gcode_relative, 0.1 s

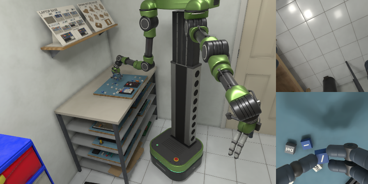R 227 -630 60, -1 -1 -100, -92 39 0, 12, tips 0 -14 129, 12 14 131, -12 15 131. L 467 760 295, 0 0 -100, -100 0 0, 126, tips 0 75 145, 12 -74 147, -12 -74 147. Base. Camera 1117 954 906, -51 -70 -49, -77 63 -10

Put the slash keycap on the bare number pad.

T1 G91 G1 X-10.1 Y22.3 Z0.3 A0.2 B0.1 C8.3 S0.0
